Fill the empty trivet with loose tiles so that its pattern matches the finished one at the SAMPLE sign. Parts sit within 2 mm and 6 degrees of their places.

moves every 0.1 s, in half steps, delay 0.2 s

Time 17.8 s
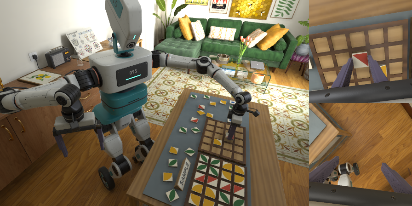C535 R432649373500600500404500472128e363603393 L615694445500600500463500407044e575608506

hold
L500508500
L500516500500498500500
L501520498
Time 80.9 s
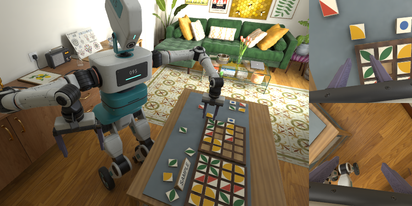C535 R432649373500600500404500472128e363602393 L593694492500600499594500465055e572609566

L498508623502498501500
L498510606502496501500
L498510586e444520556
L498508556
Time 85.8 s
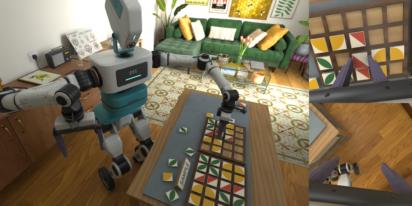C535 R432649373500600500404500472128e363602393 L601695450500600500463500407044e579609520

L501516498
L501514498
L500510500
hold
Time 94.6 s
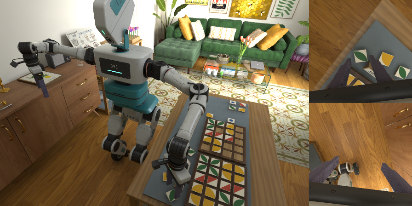C535 R334649484500600500434500575128e323602556 L524692358500600500456500590055e552611426

L502538501
L500542500
L500540500500500500486e493510496
L500528500e495504497
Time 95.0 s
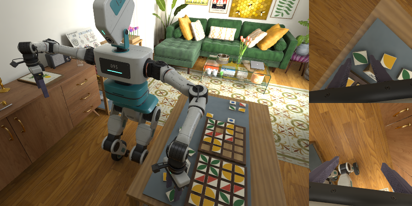C535 R334649484500600500434500575128e323602556 L524699358500600500456500590055e552613426

L500512500e496500495
hold
hold
L500500500
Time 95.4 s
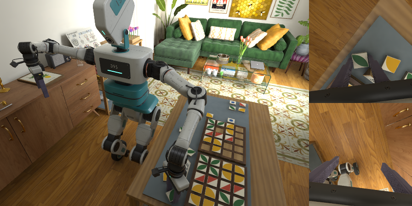C535 R334649484500600500434500575128e323602556 L524702358500600500456500590044e551614425

hold
L500500500500500500496
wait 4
L498500499
hold
hold
hold
L500490500
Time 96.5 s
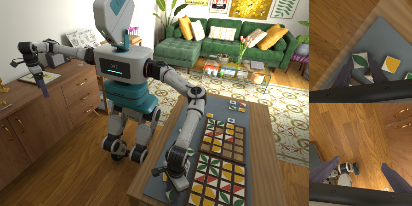C535 R334649484500600500434500575128e323602556 L524702358500600500456500590044e550614425

L500480500
L500462500
L500452500
L503454502500498500500
L512464507500496500500
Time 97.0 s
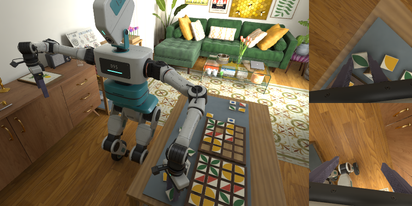C535 R334649484500600500434500575128e323602556 L524697358500600500457500590044e552611426

L537478521500492500500
L565490536502486501500
L591498551502480501500
L606500560500476500500
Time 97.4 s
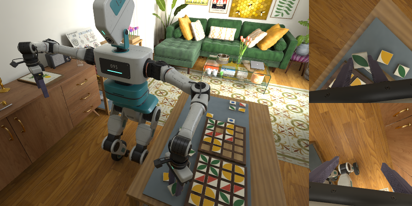C535 R334649484501600500434500575128e323602556 L532690362500600500451500587044e559610431

L613500563500474500500
L612500565502474501500
L611500564503476499500
L613500563501476498500
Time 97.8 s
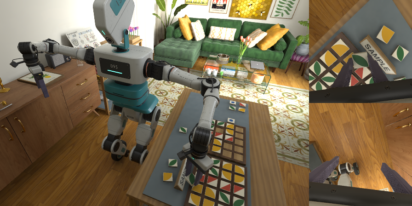C535 R334649484501600500434500575128e323602556 L556690376499600500435500576044e574611448

L613500563501476498500
L613500563501474498500
L612500562500474500500e520514566
L612502565500476500500
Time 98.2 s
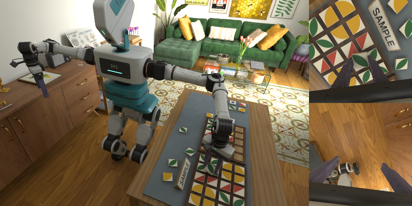C535 R334649484501600500434500575128e323602556 L577690388500600500424500565044e582613465

L611504564500476500500
L612508562501474498500
L599512556501478498500
L584514547501482498500e503508515
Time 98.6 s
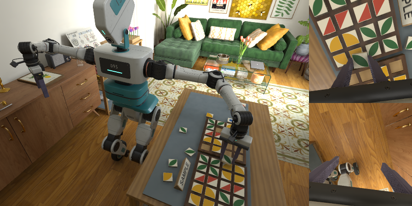C535 R334649484500600500434500575128e323602556 L602690402499600500413500549044e585615476

L554512530501488498500
L528510516501494498500
L510508506
hold
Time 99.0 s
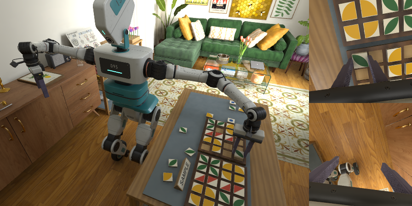C535 R334649484500600500434500575128e323602556 L617693411500600500407500538044e585616478

hold
L499500497
hold
hold
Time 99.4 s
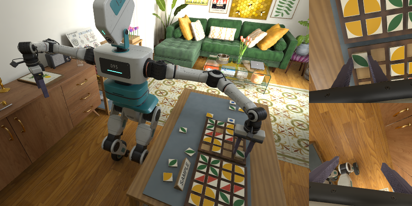C535 R334649484500600500434500575128e323602556 L618694411500600501407500538044e585616478

L499508502
L500516504500498500500
L501520503
L501518503
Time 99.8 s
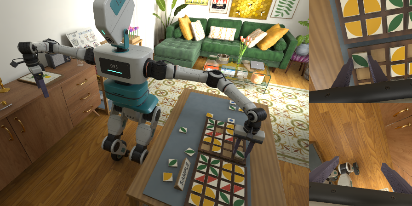C535 R334649484500600500434500575128e323602556 L618696412500600501407500537044e585616478

L500514500
L500510500
hold
hold
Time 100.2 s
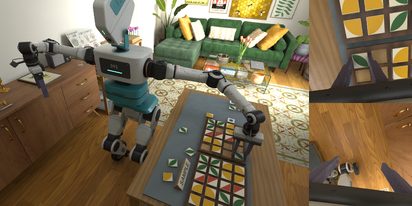C535 R334649484500600500434500575128e323602556 L618699412500600501407500537044e585616478

L500500500
hold
L500500500500500500510
L500500500500500500503
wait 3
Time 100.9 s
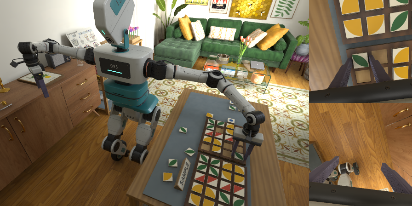C535 R334649484500600500434500575128e323602556 L618699412500600501407500537054e585616478

hold
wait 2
L500492500
L500484500
L499476502
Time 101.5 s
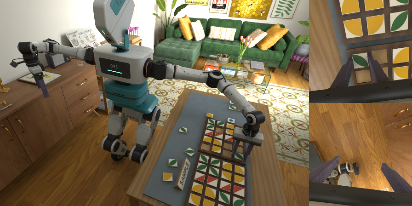C535 R334649484500600500434500575128e323602556 L618699412500600501407500537047e585616478

L493474501500498500508
L474480501500486500500
L450490507500474500500e504504530
L422496512500460500500e503508543
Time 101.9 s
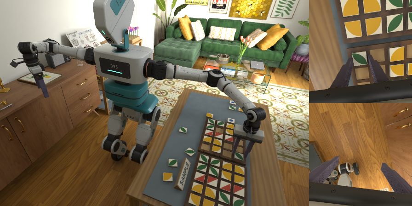C535 R334649484500600500434500575128e323602556 L615694412500600500406500533047e586616480

L401500513499450502500e502506545
L389500514499444502500e502500533
L387502514501442503500e501500523
L387502514501440503500e500502516
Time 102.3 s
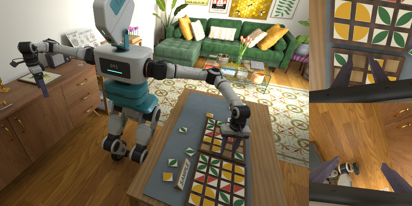C535 R334649484500600500434500575128e323602556 L592693415501600500400501493055e586616489

L387502514501440503500e500502504
L388506515502442501500e500502496
L391510515502444501500e500506488
L404510513501450503500
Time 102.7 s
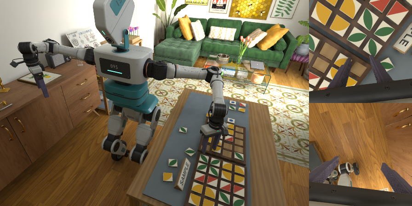C535 R334649484500600500434500575128e323603556 L568694418501600500413501451055e586617491

L423510510501460503500
L452508508501474503500
L476504502499488502500
L490502501
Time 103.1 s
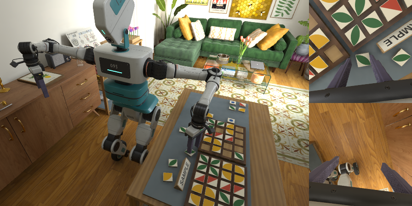C535 R334649484500600500434500575128e323602556 L554696420501600500427501431055e586617487

hold
hold
hold
L500512500
L500524500
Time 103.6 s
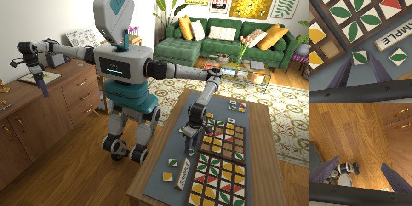C535 R334649484500600500434500575128e323602556 L553696420500600500428500430055e586617487

L502528501
L502524501500500500486
L500514500
L500506500
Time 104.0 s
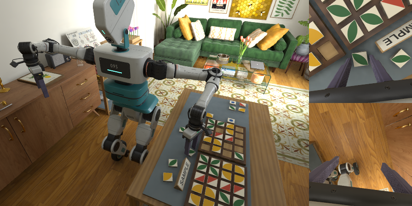C535 R334649484500600500434500575128e323602556 L553701420500600500428500430055e586616486

hold
hold
hold
hold
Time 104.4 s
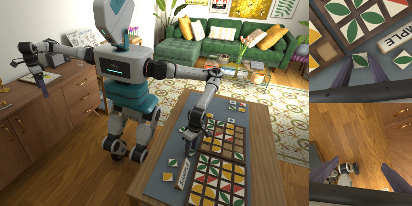C535 R334649484500600500434500575128e323602556 L553702420500600500428500430044e586616485

L500500500500500500496
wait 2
L501490498
L507478499500498500500e500510509
L526464503500494500500
L553454504500490500500
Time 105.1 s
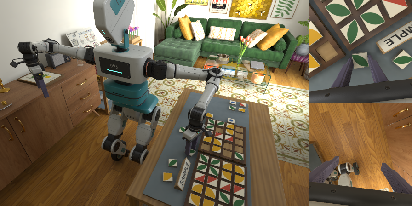C535 R334649484500600500434500575128e323602556 L554700420500600500429500430044e586617486

L584460506500486500500
L605474508500482500500e498504540
L616486510500480500500e498506533
L619494509501480498500e498504520
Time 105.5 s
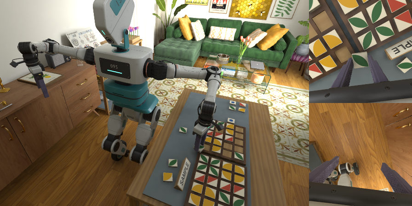C535 R334649484500600500434500575128e323602556 L571692421499600500436499423044e586618495

L619498509501480498500e499504511
L620500507501480498500
L620502507499480497500
L617502508499482497500e502502480
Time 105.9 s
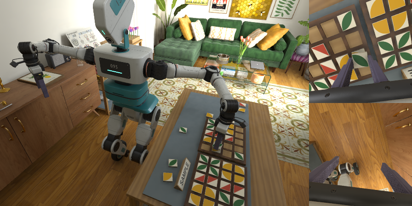C535 R334649484500600500434500575128e323602556 L597691424498600500449500414044e586618497

L605506508499482497500
L588510506500484496500
L558510503500490496500
L531510499
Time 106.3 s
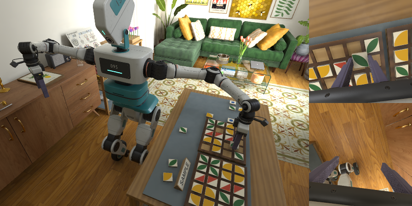C535 R334649484500600500434500575128e323602556 L619692426499600500461500408044e586618493

L513508498
hold
hold
hold
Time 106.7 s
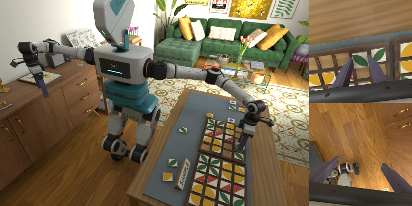C535 R334649484500600500434500575128e323602556 L623694426500600500462500407044e586618491

L500500500
hold
L500502500
L500508500
L500516500
L500518500
L500518500
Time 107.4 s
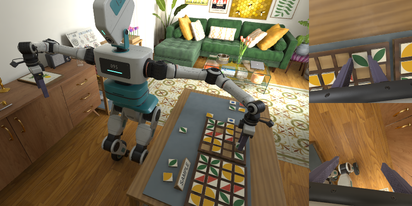C535 R334649484500600500434500575128e323602556 L623695426500600500462500407044e586618490

L500514500
L500510500
L500506500
hold
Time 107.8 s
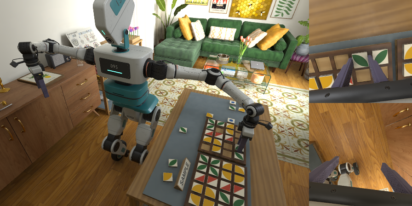C535 R334649484500600500434500575128e323602556 L623699426500600500462500407044e586619490

hold
L500500500500500500510
L500500500500500500503
hold
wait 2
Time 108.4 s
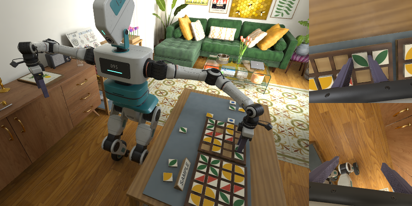C535 R334649484500600500434500575128e323602556 L623699426500600500462500407047e586619490

hold
hold
L500490500
L500480500e500500504
L498466499e501500503
